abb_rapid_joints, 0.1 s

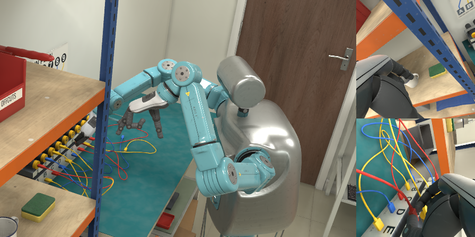R joints 114 41 -118 84 93 -25 -35, 677 -205 916, 50 -19 -84, 34 94 -1, 1, tips 19 35 106, 18 57 108, 7 45 63. L joints 130 49 -58 91 85 -116 39, 475 300 1273, 0 0 -100, -100 0 0, 72, tips 15 12 123, 16 -105 124, 6 -44 74. Torso joints 231. Base. Camera 565 1471 1938, -14 -88 -46, -99 9 14
T_ROB_R: MoveAbsJ [114.0,40.6,-117.9,84.3,93.4,-25.0,-35.3], vmax, fine, tool0;
T_ROB_R: g_MoveTo 1.2;
T_ROB_R: Set_thumb [18.8,34.9,106.4];
T_ROB_R: Set_index [18.4,57.4,107.7];
T_ROB_R: Set_middle [6.6,44.8,62.6];
T_ROB_L: MoveAbsJ [129.9,49.2,-58.3,91.2,84.7,-115.5,39.3], vmax, fine, tool0;
T_ROB_L: g_MoveTo 71.9;
T_ROB_L: Set_thumb [15.2,12.3,123.0];
T_ROB_L: Set_index [15.5,-105.4,123.8];
T_ROB_L: Set_middle [6.1,-43.8,74.3];
Set_torso [231.2];
Set_base [0.0,0.0,0.0];

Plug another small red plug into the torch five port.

T_ROB_R: MoveAbsJ [112.1,38.7,-116.6,78.7,98.9,-25.4,-42.1], vmax, fine, tool0;
T_ROB_R: g_MoveTo 0.0;
T_ROB_R: Set_thumb [20.6,53.7,94.8];
T_ROB_R: Set_index [22.4,40.3,96.1];
T_ROB_R: Set_middle [6.6,45.5,61.8];
T_ROB_L: MoveAbsJ [130.0,49.2,-58.2,91.2,84.8,-115.6,39.4], vmax, fine, tool0;
T_ROB_L: g_MoveTo 72.0;
T_ROB_L: Set_thumb [15.2,12.0,123.1];
T_ROB_L: Set_index [15.9,-105.7,124.2];
T_ROB_L: Set_middle [6.1,-43.8,74.2];
Set_base [0.1,0.1,0.0];
